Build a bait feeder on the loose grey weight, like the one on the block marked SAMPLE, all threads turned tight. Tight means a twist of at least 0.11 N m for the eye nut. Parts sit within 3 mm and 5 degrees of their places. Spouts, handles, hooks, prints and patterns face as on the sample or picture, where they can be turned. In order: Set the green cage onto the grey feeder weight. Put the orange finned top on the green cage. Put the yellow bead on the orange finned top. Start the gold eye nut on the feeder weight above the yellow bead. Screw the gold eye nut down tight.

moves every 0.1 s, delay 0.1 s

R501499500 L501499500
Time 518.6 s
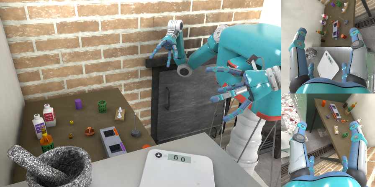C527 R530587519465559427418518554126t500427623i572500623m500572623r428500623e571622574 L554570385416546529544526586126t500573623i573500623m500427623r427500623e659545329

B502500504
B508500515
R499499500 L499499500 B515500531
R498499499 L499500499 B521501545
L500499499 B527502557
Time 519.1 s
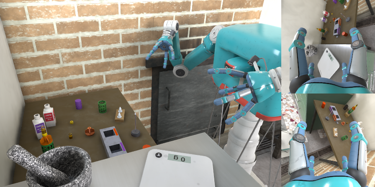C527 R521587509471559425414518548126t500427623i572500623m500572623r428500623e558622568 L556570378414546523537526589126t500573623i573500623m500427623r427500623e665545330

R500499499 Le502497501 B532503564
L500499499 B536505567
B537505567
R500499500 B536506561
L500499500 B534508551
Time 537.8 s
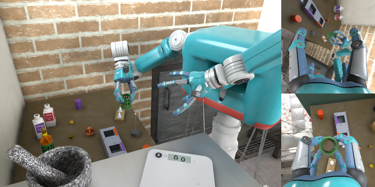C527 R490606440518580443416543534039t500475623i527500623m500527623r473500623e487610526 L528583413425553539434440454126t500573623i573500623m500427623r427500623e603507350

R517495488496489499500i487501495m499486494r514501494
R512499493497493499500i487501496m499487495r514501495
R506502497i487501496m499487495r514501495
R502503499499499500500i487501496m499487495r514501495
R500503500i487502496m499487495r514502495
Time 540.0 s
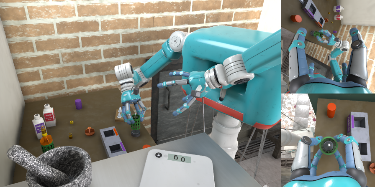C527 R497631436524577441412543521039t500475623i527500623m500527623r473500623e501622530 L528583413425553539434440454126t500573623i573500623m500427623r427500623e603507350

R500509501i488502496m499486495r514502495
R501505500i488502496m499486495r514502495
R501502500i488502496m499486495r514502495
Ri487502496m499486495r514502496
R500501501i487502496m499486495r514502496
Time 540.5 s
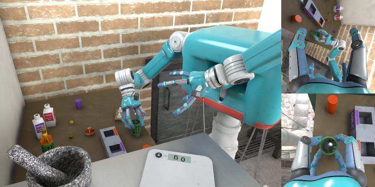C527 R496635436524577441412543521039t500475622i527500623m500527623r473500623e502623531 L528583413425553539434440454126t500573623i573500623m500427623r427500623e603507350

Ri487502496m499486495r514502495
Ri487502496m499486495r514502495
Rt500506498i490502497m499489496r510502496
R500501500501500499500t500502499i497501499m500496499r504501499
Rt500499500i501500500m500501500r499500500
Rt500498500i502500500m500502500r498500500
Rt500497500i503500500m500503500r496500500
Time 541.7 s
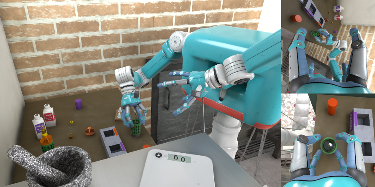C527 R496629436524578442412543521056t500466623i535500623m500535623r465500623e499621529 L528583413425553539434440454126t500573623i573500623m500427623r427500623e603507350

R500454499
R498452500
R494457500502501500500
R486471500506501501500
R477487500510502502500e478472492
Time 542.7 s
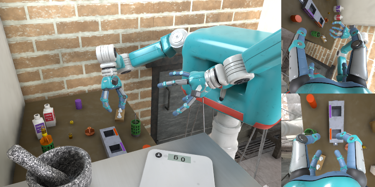C527 R471616437513595470412525540057t500465623i535500623m500535623r465500623e477594518 L528583413425553538434440454126t500573623i573500623m500427623r427500623e603507350

R458520500516505506500e489477482
R459519501515504506500e492483479
R463519501514504506500e495490477
R472516501511504505500e498496480
R482512500507502503500e500499485
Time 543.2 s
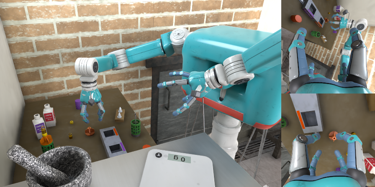C527 R450627437502600497414503551057t500465623i535500623m500535623r465500623e473586507 L528583412425553539434440454126t500573623i573500623m500427623r427500623e603507350

R491508500504501502500
R497506501
R500503501
R501501500
R501500500
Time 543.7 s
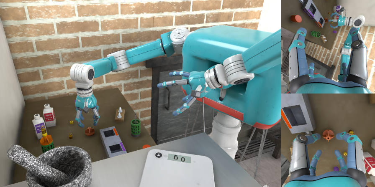C527 R448631437500600500415500552057t500465623i535500623m500535623r465500623e473587504 L528583413425553539434440454126t500573623i573500623m500427623r427500623e603507350

hold
hold
hold
R501498500500499500500t500507500i492500500m500492500r508500500
Rt500511500i488500500m500489500r512500500
Rt500511500i488500500m500489500r512500500
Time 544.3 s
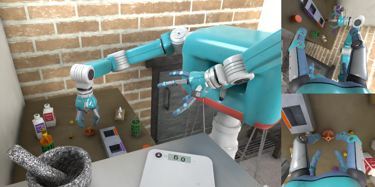C527 R448631437500600500414500551047t500470623i530500623m500530623r470500623e473587504 L528583413425553539434440454126t500573623i573500623m500427623r427500623e603507350

Rt500511500i488500500m500489500r512500500
Rt500501500i497500499m500498500r503500499
Rt500504498i492500497m500493497r508500497
Rt500504500i496500500m500496500r504500500
Rt500503501r503500501
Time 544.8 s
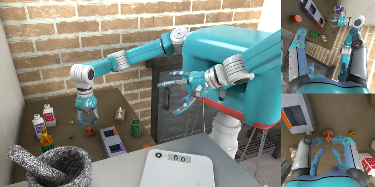C527 R448631437500600500414500551027t500479622i519500622m500520621r481500622e473587504 L528583413425553539434440454126t500573623i573500623m500427623r427500623e603507350

Rt500502502r502500502
Rt500500501i499500500r501500500
R500500500t500505498i492500497m500493498r507500497
R500502500t500502500i499500500m500499500r501500500
R501508499t500501500
R501514498500499500500
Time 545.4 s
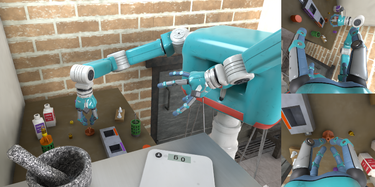C527 R447632437500600500414500551019t500484623i515500622m500516622r485500622e474588504 L528583413425553539434440454126t500573623i573500623m500427623r427500623e603507350

R501516498m500501501
R500514499r499500500
R500509501i501500500
R501504501
R501501500
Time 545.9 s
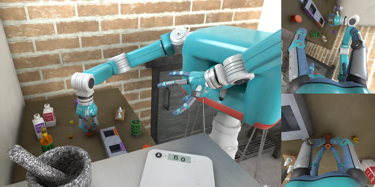C527 R448640436500600500414500550021t500483623i517500623m500517623r483500623e475591504 L528583413425553539434440454126t500573623i573500623m500427623r427500623e603507350

hold
hold
Rt500504500i496500500m500495500r504500500
Rt500505500i495500500r505500500
Rt500505500m500494500
Rt500505500i495500500m500494500r505500500
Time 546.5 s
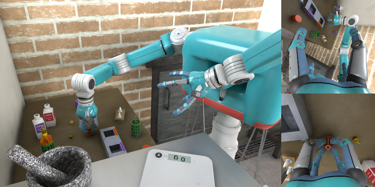C527 R448640436500600500414500550014t500486623i514500623m500514624r486500623e475591503 L528583413425553539434440454126t500573623i573500623m500427623r427500623e603507350

Rt500505500i495500500m500494500r505500500
Rt500500499i497500500m500499499r501500500
Rt500504498i495500497m500493496r506500497
Rt500507495i490500493m500487492r511500493
Rt500510494i487500491m500484491r515500491
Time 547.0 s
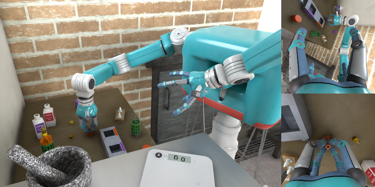C527 R448640436500600500414500550011t500488623i512500624m500512624r488500624e475591503 L528583413425553539434440454126t500573623i573500623m500427623r427500623e603507350

R501495501500499500500t500510495i487500493m500485492r514500492
R502490501500498500500i488500494r513500493
R506481500500496500500t500509496
R513474500500494500500
R524469501500491500500e495488508
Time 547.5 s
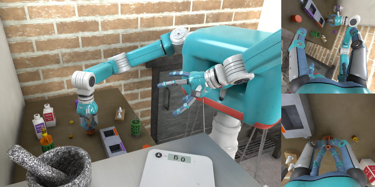C527 R449635436500600500411500546008t500489623i511500623m500511623r489500623e474589504 L528583413425553539434440454126t500573623i573500623m500427623r427500623e603507350

R533466501500489500500e493479511
R540466501500488500500e492471511
R545467501500487500500e493468509
R547470502500487500500e494468505
R546470502500487499500e496474500
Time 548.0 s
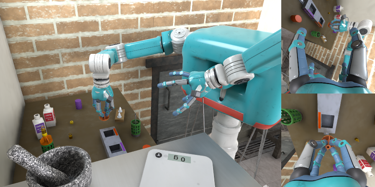C527 R470617437499600500403499525008t500489623i511500623m500511623r489500623e470573509 L528583413425553539434440454126t500573623i573500623m500427623r427500623e603507350

R545471501500487499500e497475496
R542475501500488499500e498476493
R534486501500491499500e499487494
R525495501500494499500
R514503501500496500500
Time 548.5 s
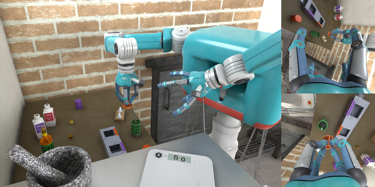C527 R491606438500600500400500505008t500489623i511500623m500511623r489500623e469564506 L528583413425553539434440454126t500573623i573500623m500427623r427500623e603507350

R505506500
R501504500
hold
hold
hold
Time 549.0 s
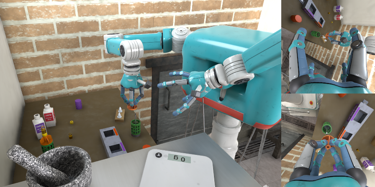C527 R493608438500600500400500502008t500489623i511500623m500511623r489500623e469566506 L528583413425553539434440454126t500573623i573500623m500427623r427500623e603507350

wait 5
R504500499
R506502497
R508503496501500499500
R508504496
R506504497
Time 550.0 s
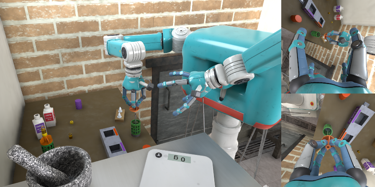C527 R496610436501600501400501502008t500489623i511500623m500511623r489500623e469567503 L528583413425553539434440454126t500573623i573500623m500427623r427500623e603507350

R503504499
R501504501
R500504501t500510494i488499494m500487493r512499493
R500503500
R501501500
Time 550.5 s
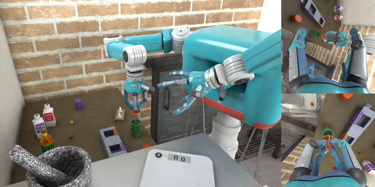C527 R496613436501600501400501502008t500489623i511500623m500511623r489500623e470569503 L528583413425553539434440454126t500573623i573500623m500427623r427500623e603507350

hold
R501499501
hold
hold
R500502500
R500506500
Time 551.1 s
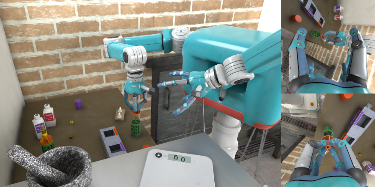C527 R497614436501600501400501502008t500489623i511500623m500511623r489500623e470569503 L528583413425553539434440454126t500573623i573500623m500427623r427500623e603507350

R501511501
R501515501
R500517500
R500516500
R500512501
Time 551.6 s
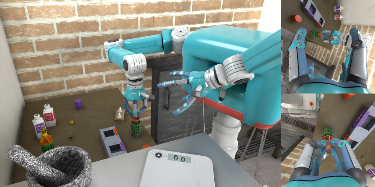C527 R497622436501600501400501502008t500489623i511500623m500511623r489500623e470574503 L528583413425553539434440454126t500573623i573500623m500427623r427500623e603507350

R500508501
R501505501
R501502500
R501500500
hold
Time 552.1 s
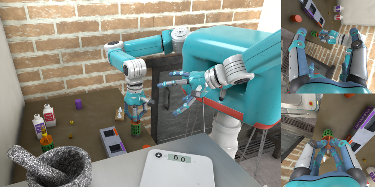C527 R497625436501600501400501503008t500489623i511500623m500511623r489500623e470575504 L528583413425553539434440454126t500573623i573500623m500427623r427500623e603507350

hold
R500500501500499500500t500505498i494500497m500493497r506500497
Rt500499500i499500500m500499500r501500500
Rt500498500i502500500m500502500r499500500
R501499501t500497500i503500500m500503500r497500500
R501496501t500497500i504500500m500504500r496500500
R500490500500499500500t500493500i508500500m500509500r492500500
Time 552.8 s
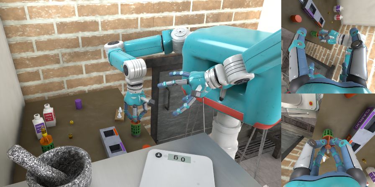C527 R497625436501600501400501502013t500486623i513500623m500513623r487500623e470575504 L528583413425553539434440454126t500573623i573500623m500427623r427500623e603507350

R500479500500496501500m500507500
R500469500500493500500t500495500i505500500
R497463501500490500500
R492465503500487500500
R482477506500486500500
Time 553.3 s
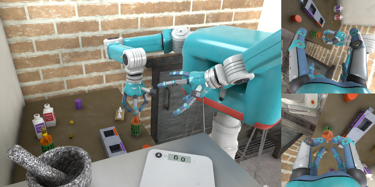C527 R495611436500600501401500489027t500480623i520500623m500521623r480500623e469567504 L528583413425553539434440454126t500573623i573500623m500427623r427500623e603507350

R472490509500485500500
R462504512500485500500
R456514514500485500500
R453518515500485500500
R453518514500485501500
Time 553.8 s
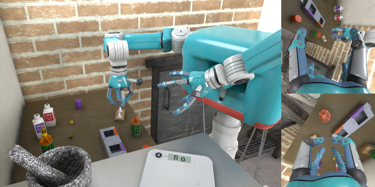C527 R476612442501600501408501462028t500480623i520500623m500521623r479500623e470567514 L528583413425553539434440454126t500573623i573500623m500427623r427500623e603507350

R453518514500485501500
R453518514500485501500
R454517514499485501500
R454517514500485501500
R454517514500485500500
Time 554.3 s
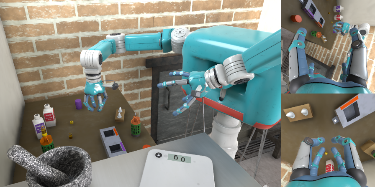C527 R450622449500600500422500438028t500480623i520500623m500521623r479500623e471570519 L528583413425553538434440454126t500573623i573500623m500427623r427500623e603507350

R455518514500485500500
R457517514500485501500
R462515512500487501500
R471512509500490501500
R480511506500493501500
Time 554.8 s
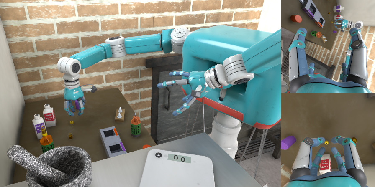C527 R427632455501600500440501420028t500480623i520500623m500521623r479500623e470573513 L528583413425553538434440454126t500573623i573500623m500427623r427500623e603507350

R490508503
R497505501
R500503501
hold
R501499500
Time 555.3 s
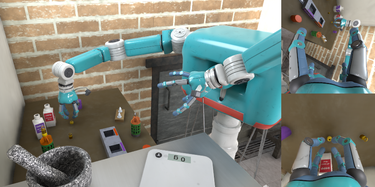C527 R422637457500600500444500417028t500480623i520500623m500521623r479500623e470575511 L528583413425553539434440454126t500573623i573500623m500427623r427500623e603507350

R501499500
R501499500500499500500
hold
hold
R501500500t500501500i499500500m500498499r501500500
R501504499t500504498i494500498m500493497r506500498
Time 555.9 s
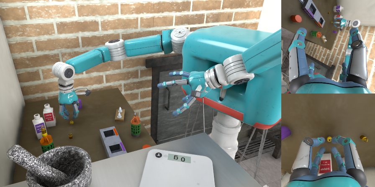C527 R423637456500600500445500417027t500480623i520500623m500521623r479500623e470575511 L528583413425553539434440454126t500573623i573500623m500427623r427500623e603507350

R501509498t500501500i499500500m500499500r501500500
R500512498t500503499i495500498m500495498r505500498
R500512499t500505498i492500497m500492497r508500497e500503496
R501510499t500499501i502500501m500502501r499500501
R500505500
